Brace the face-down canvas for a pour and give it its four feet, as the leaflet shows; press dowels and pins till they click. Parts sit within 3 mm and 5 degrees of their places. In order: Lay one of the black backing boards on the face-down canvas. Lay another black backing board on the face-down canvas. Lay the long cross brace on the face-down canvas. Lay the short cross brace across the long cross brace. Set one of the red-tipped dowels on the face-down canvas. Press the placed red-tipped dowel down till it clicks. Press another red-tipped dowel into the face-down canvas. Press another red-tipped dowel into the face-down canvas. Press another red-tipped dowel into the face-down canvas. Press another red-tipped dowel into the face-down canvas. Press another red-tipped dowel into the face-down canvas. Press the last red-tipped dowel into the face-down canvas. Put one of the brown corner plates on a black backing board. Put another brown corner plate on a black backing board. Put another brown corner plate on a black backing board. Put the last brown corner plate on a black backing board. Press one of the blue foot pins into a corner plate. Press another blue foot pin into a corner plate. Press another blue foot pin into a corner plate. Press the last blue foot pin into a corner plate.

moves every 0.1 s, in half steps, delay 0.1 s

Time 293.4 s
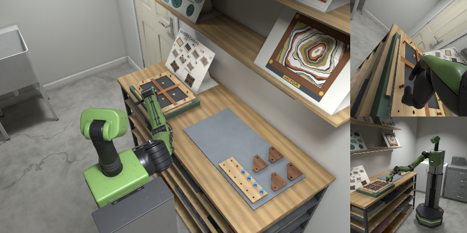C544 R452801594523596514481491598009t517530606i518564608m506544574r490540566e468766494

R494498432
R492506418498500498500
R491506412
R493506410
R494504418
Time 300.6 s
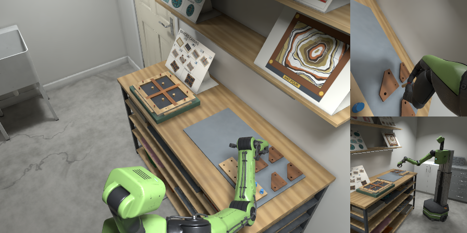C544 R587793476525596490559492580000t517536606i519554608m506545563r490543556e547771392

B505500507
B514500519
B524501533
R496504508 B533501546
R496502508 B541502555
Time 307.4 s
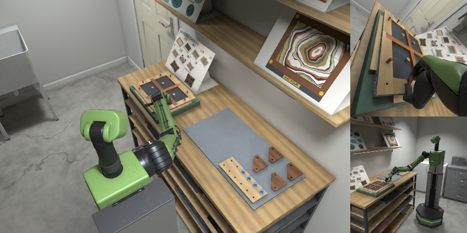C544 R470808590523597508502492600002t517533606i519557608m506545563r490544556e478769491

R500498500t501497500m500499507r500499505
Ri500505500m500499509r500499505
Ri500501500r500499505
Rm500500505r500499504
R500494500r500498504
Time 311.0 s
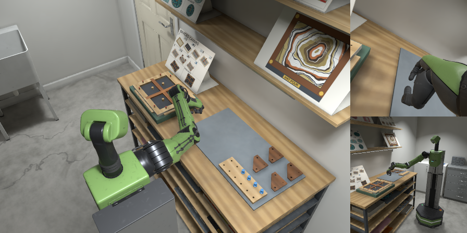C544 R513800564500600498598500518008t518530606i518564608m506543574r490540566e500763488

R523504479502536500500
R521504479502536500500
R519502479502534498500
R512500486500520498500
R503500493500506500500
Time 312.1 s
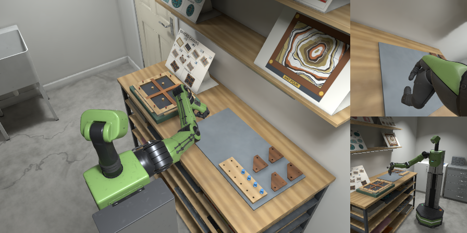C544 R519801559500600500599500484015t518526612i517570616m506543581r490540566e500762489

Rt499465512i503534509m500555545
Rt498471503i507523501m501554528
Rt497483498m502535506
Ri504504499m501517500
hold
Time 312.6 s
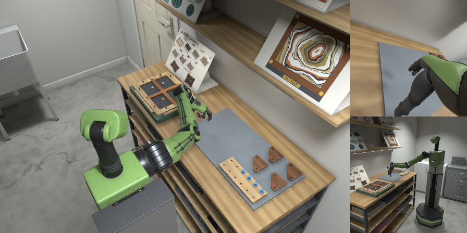C544 R519801559500600500599500484096t515489623i523605624m506602625r490540566e500762489

hold
B501500498
B506500490
B514500477
R500502502 B522499464
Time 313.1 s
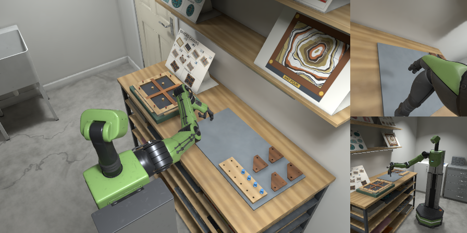C544 R523800558500600500598500481096t515488623i524606624m506606625r490540566e502762490

B529499453
R502502502 B534498444
R502500500 B539498436
B543497431
R500500500500500500500 B546497427
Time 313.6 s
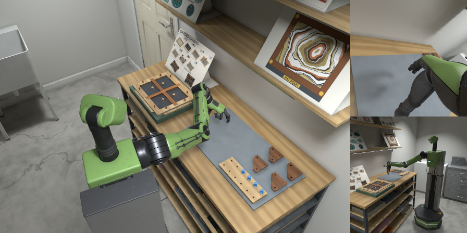C544 R551801554500600500592499460096t515488623i524606624m506606625r490540566e515762491

B547497424
B547497424
R502500499 B545497426
B543497431
B539497438
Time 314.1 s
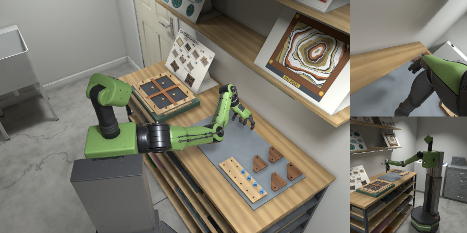C544 R583801540500600499577499436096t515488623i524606624m506606625r490540566e532762489

B534498447
R497500500 B527498457
B520499468
B513499480
B506499491
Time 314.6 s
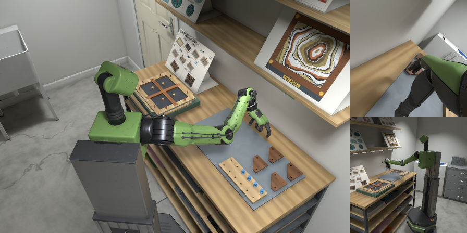C544 R598801529500600499567499425096t515488623i524606624m506606625r490540566e539762487

R496498502 B496499489
R497498500 B484500475
R501498493 B472500455
R503496487 B465501442
B463502437
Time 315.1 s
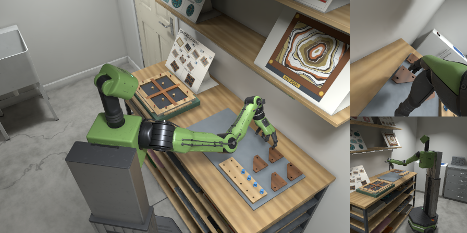C544 R604801506500600499559499420096t515488623i524606624m506606625r490540566e541762473

R500498500 B465502440
B472501452
B482500470
R498502508 B493500487
R498502508
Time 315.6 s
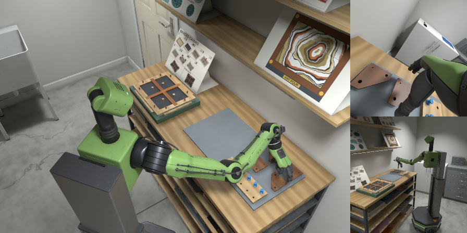C544 R608801460500600500545500411096t515488623i524606624m506606625r490540566e541762436

hold
hold
hold
hold
hold
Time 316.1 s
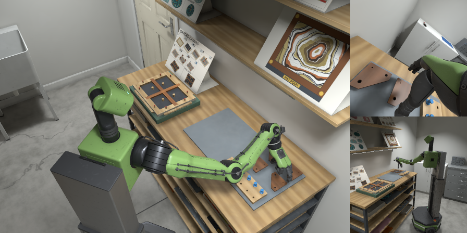C544 R608801461500600500545500411096t515488623i524606624m506606625r490540566e541762435

hold
hold
hold
hold
hold
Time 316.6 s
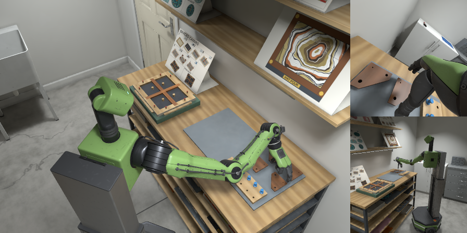C544 R608801461500600499545499411096t515488623i524606624m506606625r490540566e541762435

R504526497498494499500
R507550495498488499500
R505554496500490500500
R502544496
R498534499
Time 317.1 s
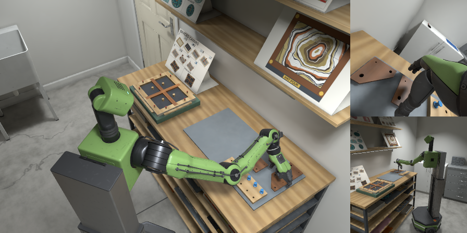C544 R609810460500600499550499414096t515488623i524606624m506606625r490540566e539764434

R497524501
R499516502
R499512502
R500506500500500500500
R500502500
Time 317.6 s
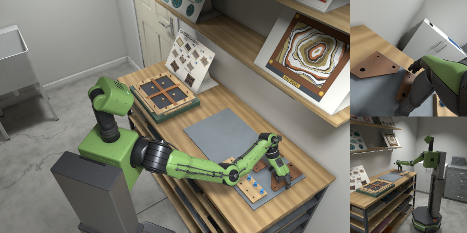C544 R609816460500600500551500414096t515488623i524606624m506606625r490540566e538766435

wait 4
R501498498
hold
hold
hold
Rt500508502i500494501m500497500
Rt500511502i500491501m500495500
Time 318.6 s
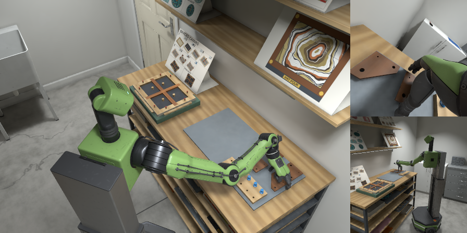C544 R609816460500600499551499414096t515488623i524606624m506606625r490540566e538766435

Ri500492501
Rt500506500i500494500m500495500
Rt500504500i500494500m500495500
Rt500504500i500495500m500495500
Rt499500500i500501500m500495500
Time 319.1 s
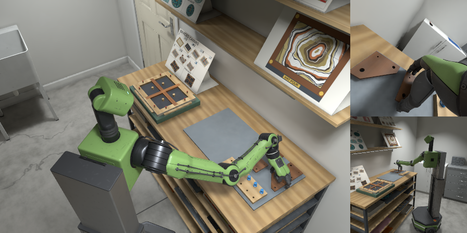C544 R609816460500600499551499414082t515499624i524594625m506598625r490540566e538766435

Ri500501500m500495500
Rm500495500
Rt501502500i500498500m500500499
Rt501508501i500496501m500499500r500500499
Rt501512501i499494501m500497500r500500497
Rt500514501i499493501m500494500
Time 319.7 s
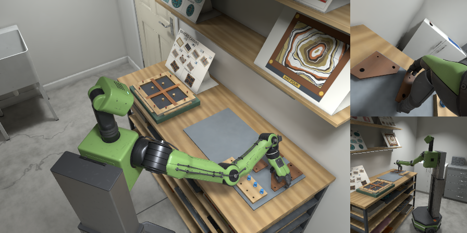C544 R609816460500600499551499414080t515500624i524595625m506595625r490540566e538766435

R499490502t500512501r500500497
R499478502t500512501r500500497
R500466500498500499500m500494500
R501458503497496501500r500500497
R507454513499486502500
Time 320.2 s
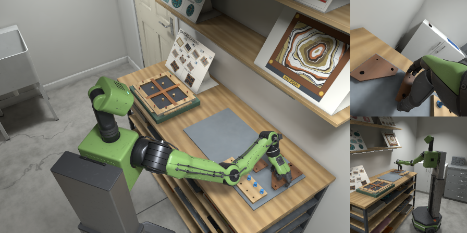C544 R609810460501600499551498414078t515501625i524594625m506594625r490540561e539765434

R516454526502476501500r500501497
R519458533502468501500
R521460533502466501500
R521460533500466500500r500501498
R519460533500468500500
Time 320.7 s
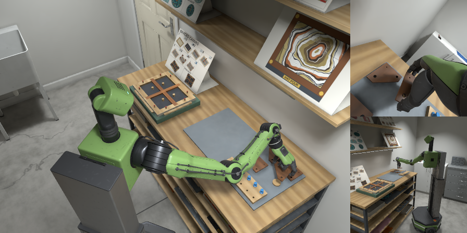C544 R613800466500600499569500427078t515501625i524594625m506594625r490541558e541762435

R510474519500480500500
R503490506501492498500r499501499
hold
hold
R500500500500500500500
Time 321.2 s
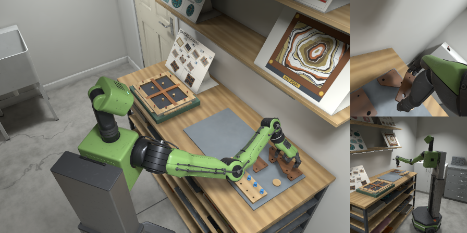C544 R616794471500600499580499439078t515501625i524594625m506594625r489543556e542760436

B498500508
B496500523
R496500503 B493500540
B490500553
R496498502 B488499562
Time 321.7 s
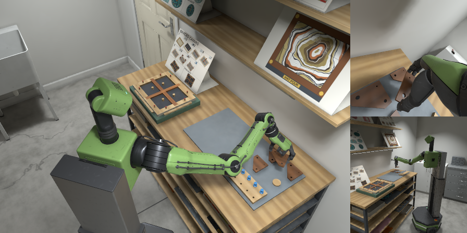C544 R611794485500600499585499447078t515501625i524594625m506594625r489543555e540760442

R497498501 B487499565
Rt499512500i500493500 B488499562
B490499554
B492500543
B495500527
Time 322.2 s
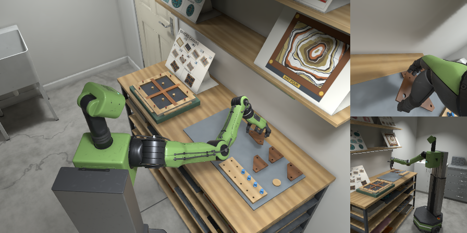C544 R589794520501600499594499467078t514500624i524594625m506594625r489543555e531760463

R501500499 B499500512
R503500497 B505500509
R503500500 B514500518
B524501532
R495502510t502512501i500494501 B532501545
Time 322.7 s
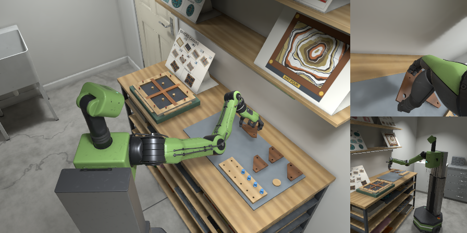C544 R583794533501600500596499473078t513500624i524594625m506594625r489543555e527760472

B539502555
R497500502 B545503564
B550503569
B554504572
R496500502 B555504576
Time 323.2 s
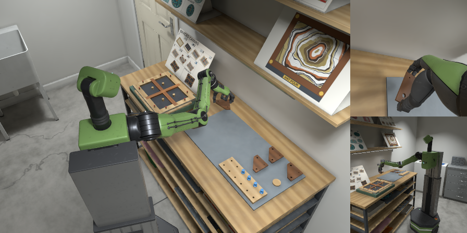C544 R550794591500600500600499496078t515500624i524594625m506594625r489543555e511760515

B555504575
B554504572
B550503568
B545503561
B539502553
